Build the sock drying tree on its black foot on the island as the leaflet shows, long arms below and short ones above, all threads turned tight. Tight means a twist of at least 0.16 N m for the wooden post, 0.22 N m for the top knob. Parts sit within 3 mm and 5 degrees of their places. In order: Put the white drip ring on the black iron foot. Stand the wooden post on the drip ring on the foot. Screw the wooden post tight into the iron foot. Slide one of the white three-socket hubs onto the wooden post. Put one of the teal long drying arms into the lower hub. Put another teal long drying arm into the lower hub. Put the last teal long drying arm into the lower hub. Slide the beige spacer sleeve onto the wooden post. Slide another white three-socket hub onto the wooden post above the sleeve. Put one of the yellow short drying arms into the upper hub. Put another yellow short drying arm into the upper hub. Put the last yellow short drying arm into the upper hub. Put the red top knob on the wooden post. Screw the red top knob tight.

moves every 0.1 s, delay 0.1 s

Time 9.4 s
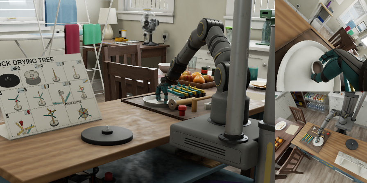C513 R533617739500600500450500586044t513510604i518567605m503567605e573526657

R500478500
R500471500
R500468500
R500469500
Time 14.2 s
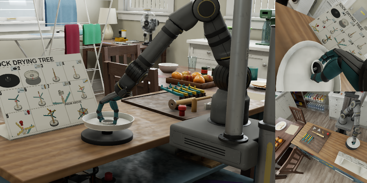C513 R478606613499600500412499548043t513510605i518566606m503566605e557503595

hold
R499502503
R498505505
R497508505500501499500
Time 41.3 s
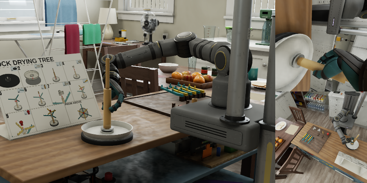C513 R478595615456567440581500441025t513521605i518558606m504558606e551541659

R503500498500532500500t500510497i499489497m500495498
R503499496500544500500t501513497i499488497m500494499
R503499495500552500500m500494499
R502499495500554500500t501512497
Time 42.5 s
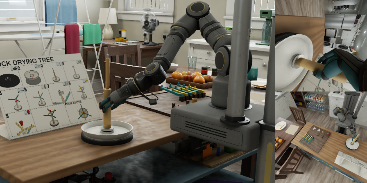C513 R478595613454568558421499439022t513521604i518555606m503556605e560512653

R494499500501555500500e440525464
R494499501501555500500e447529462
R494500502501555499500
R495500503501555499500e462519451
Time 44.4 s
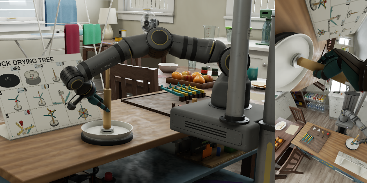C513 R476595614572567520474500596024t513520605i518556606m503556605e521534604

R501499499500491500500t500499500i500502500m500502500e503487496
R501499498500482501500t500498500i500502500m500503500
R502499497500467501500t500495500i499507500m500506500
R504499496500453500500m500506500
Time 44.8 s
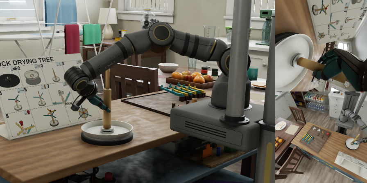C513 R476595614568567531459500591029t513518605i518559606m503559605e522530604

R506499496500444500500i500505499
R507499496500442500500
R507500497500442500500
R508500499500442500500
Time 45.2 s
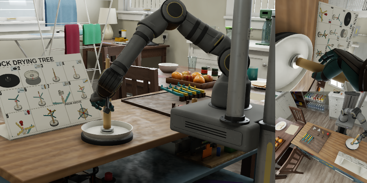C513 R476595613530567568409499542038t513514605i518565605m503564605e531510607

R509501500500442499500
R509501501499442499500
R509501502499447499500i500499500
R508501503499452499500
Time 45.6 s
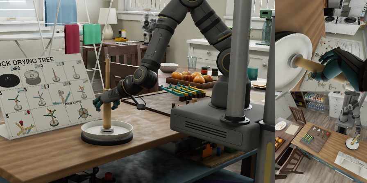C513 R477595613475566571405499468038t513514605i518565605m503565605e546496611

R507501504500456499500e522495534
R505501505500458500500e519501540
R503501505499460500500e518507544
R502501505499463500500
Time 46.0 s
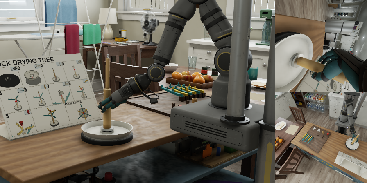C513 R478595613441567546438500421038t513514605i518564605m503565605e555492622

R501500506499466500500
R499498507499467501500e511517537
R498498508499466501500e500514522
R498499507499464501500e488513510
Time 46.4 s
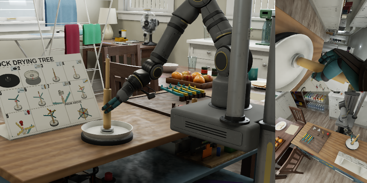C513 R478595614427566516479500402038t513514605i518564605m503565605e561497637

R499500506499456500500
R499501506500448500500
R499502508501442499500
R498502508501443499500
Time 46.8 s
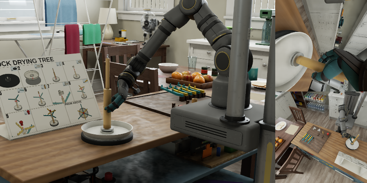C513 R478595614430566472537500407038t513514605i518564605m503565605e554503640

R499502506501454498500e458538491
R499501503500467499500e466528484
R499499500500482500500
R499499500
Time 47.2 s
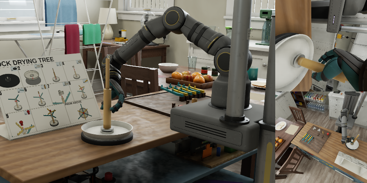C513 R478596615456567441580500440038t513514605i518564605m503565605e539517638

hold
hold
hold
Rt500505500i500496500m500495500
Re498499496
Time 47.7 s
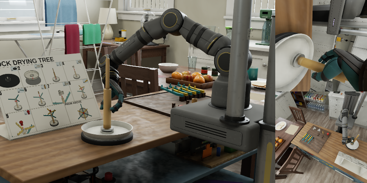C513 R478596615457567439582500442038t513514605i518564605m503564605e537518637

Rt500505500i500496500m500495500
R500499499t500504500i500496500m500494500
Rt500504500i500496500m500494500
R501499500500501500500t500504500i500496500m500499500
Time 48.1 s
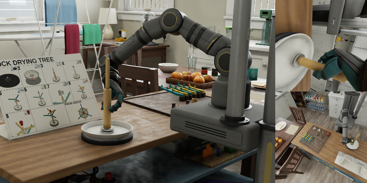C513 R478595615457567439582500442026t513520605i518559605m503558606e536518636

R501500500500507500500t500505500i500501500
R502500500500517500500t500504499i500498500m501496499e510483498
R503499498499531500500t500509498i499494499m501494498
R503498496499544500500t501513496i499490497m500492497
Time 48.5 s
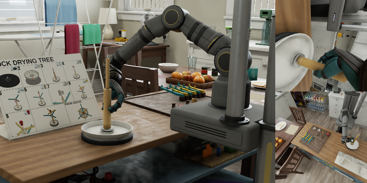C513 R478596615449567446573500432024t513522605i518559605m503558606e538515636

R503498495499551500500
R503498495500553500500t501513496i500490498m500493498
R502499495500551500500
R501499495500549500500t500514496i499491498
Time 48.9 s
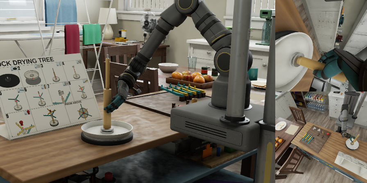C513 R478595614426566487516500401022t514522604i518557605m503555605e550501633

R501500496500545499500
R501500496499541499500
R500500496499539499500
R499500496500539500500
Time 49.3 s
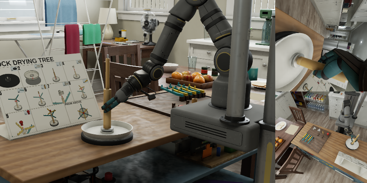C513 R478596614432567529460499408022t513522604i518557605m503555605e556494627

R498499496500540500500
R497499497500541500500e486498459
R496499497500543500500
R495498497501545501500
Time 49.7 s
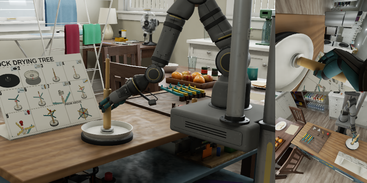C513 R478596614456568559420499440022t512522604i517557605m503555605e553491614

R494498498501548501500
R493499499501552500500
R493499499500554500500
R493499500500555500500
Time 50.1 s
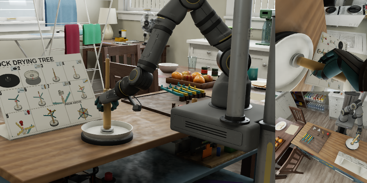C513 R477596614499567574400500499022t513521604i517556605m503555605e545496603

R494499501500554500500t502515496m500496499
R494499502500554499500
R494499504501554499500
R495499505501554500500
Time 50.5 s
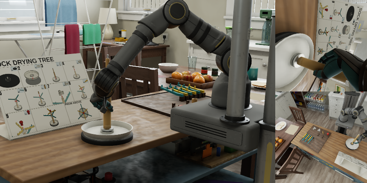C513 R477596614548568556423501564022t512521604i517556605m503555606e532509599

R496499505501547500500
R497499504501536500500
R498499503501522500500
hold
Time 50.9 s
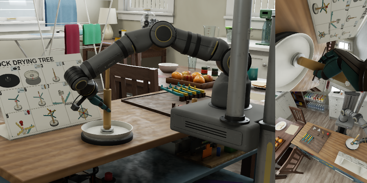C513 R477596614571567523468501595022t512521604i517557605m503555606e523528599

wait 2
Rt502510498i500494499m500497499
Rt501503500i500498500m500499500
Rt500499500i500501500m500501500
R499499500501499501500t500499500i500501500m500501500
R500499500501492501500t500498500i500502500m500502500
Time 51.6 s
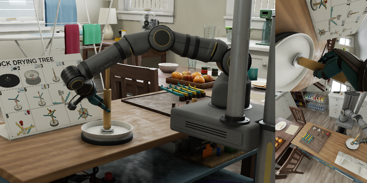C513 R477596614572567519473501596024t512520605i517558606m502556606e522531599

R501499499501481500500t500498500i500502500m500502500
R502499497500464500500t500494500i500506500m500508499
R504499496500450500500i500505500m501507499
R506498496500441501500t501496500
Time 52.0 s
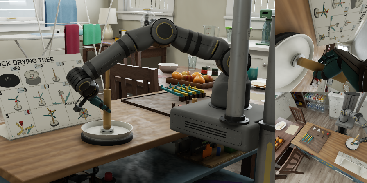C513 R476596614565567536451500587031t512518605i517561606m502560606e524523598

R508499497500439501500
R508500497500438500500
R509501498500439500500m500499500
R510501500500444499500
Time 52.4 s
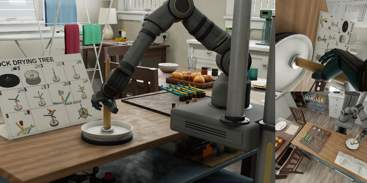C513 R476595613519567572404499527039t513514605i517565606m503565605e538502600

R510501502500449499500
R508502503500453499500
R507502504499456499500
R505501505499458499500
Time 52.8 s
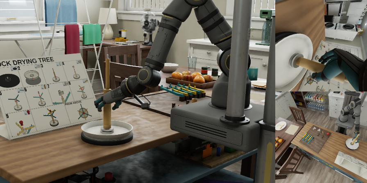C513 R478595613469566568409499459038t513514605i517565606m503564605e550492605

R504500505499459500500
R503500505499460500500e509504540
R502501506499460501500e507508540
R501500507499459501500e503512537
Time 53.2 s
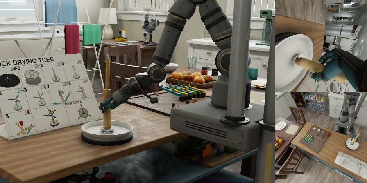C513 R479595613439567543443500418038t513514605i517565606m503564605e554491617

R500500507499458501500e494514525
R500500508500455500500e483517516
R499501508500448500500e473525514
R499501508500441499500
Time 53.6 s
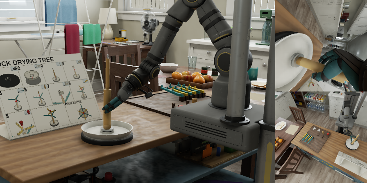C513 R478595614425566505493500400038t513514605i517565606m503564605e553495627

R498502509500438499500
R498502508500443498500
R498502506500455498500
R499501503500470499500
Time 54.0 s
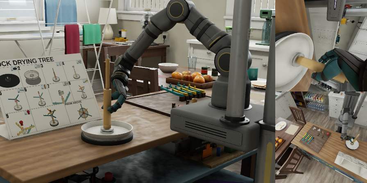C513 R478595615442566453564501423038t513514605i517565606m503564605e540510632

R499500501499485500500
hold
hold
hold
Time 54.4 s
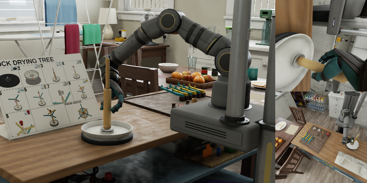C513 R478596615458567439582500443038t513514605i517565606m503564605e534518632

Rt500505500i500495500m500495500
R501499501500501500500
Rt500505500i500494500m500494500
Rt500505500i500494500m500494500
Rt500505500i501494500m500494500
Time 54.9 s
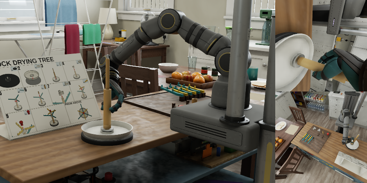C513 R478596615457567439582500442029t513518605i517560606m503559605e535517632

R500499500500501500500t500505500i500499500m500499500
R501500500500507500500t500503499i500497499m500498499
R501500499500516500500t500508498i500493498m500496498
R502499497500531500500t501513496i500490497m500494497
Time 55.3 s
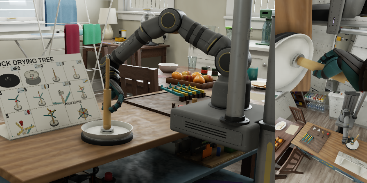C513 R478596615455567440580500440024t513521605i518558606m503557606e535516632

R503499496500543500500t501514496i499490497
R503498495500551500500
R502498495500553500500
R501498495499552500500m501495499
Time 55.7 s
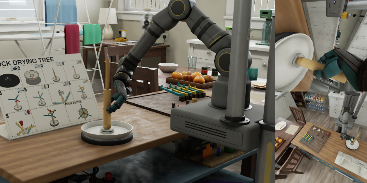C513 R478596614432567469542500409022t513522604i518556605m503556605e545504631

R500499495499550500500
R500499495500546500500
R500500496500543499500
R499500496500541500500
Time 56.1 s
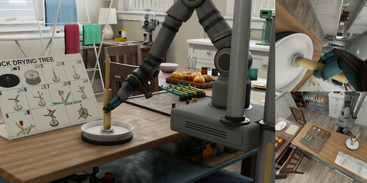C513 R478595614427566517478500403022t514521604i517556605m504556605e554494625

R498500497500541500500
R497499497500541500500
R497499498500542500500
R496499498500544501500
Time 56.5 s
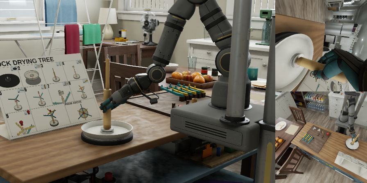C513 R478596613446567551431500427022t513521604i517556605m504556605e553491614

R495499499500546501500
R494499500500549500500
R494499500500551500500
R494499501500553500500
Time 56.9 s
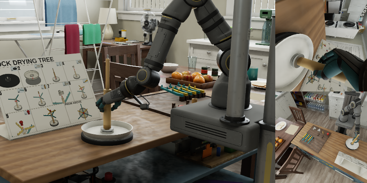C513 R477596613483567572403499477022t513521604i517556605m504556605e547494602

R494499502501554500500
R494500503501554499500
R495500504500554499500
R496500505500554500500
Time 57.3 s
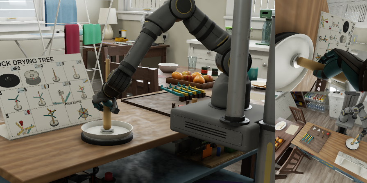C513 R477596613533567566410500544022t513521604i517556605m504556605e535506597

R497500506500553500500
R498500505500545500500
R499500504500533500500
R500499503501519500500
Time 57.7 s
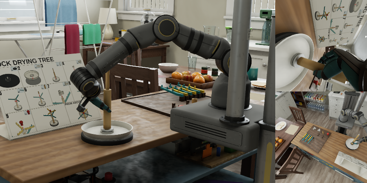C513 R477596614567567531458501591022t513521604i517556605m504556605e524525597

R500499501501509500500
hold
hold
hold
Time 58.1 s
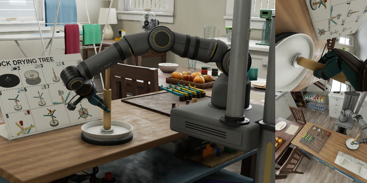C513 R477596614572567519474500597022t513521604i517556605m504556605e522532598

R501499500500499500500t501509498i500494499m500497499
Rt500502500i500499500m500499500
R500499501t500499500i500501500m500501500
R500500501500498500500t500498500m500501500
R501500500501491500500t500498500i500501500m500502500
